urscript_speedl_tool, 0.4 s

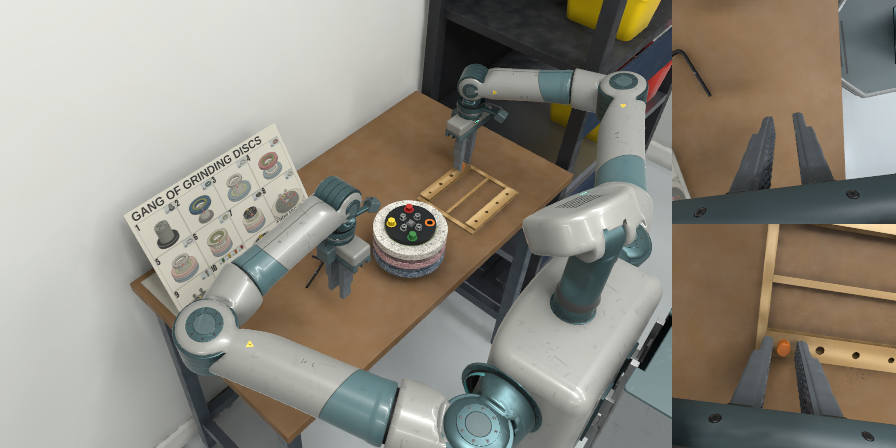R 319 1240 1376, 0 100 0, -71 0 -71, 26. L -14 1129 868, 0 100 0, 72 0 -70, 22. Base. Camera 1275, -1 73 68, 100 2 0

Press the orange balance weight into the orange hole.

speedl(in_tool([0.000, -0.002, 0.001, 0.00, 0.01, 0.00]), a=5) # right
rq_move(254) # right
speedl(in_tool([0.000, 0.000, 0.000, 0.00, 0.00, 0.00]), a=5) # left
rq_move(212) # left
set_base([0.000, 0.000, 0.000])
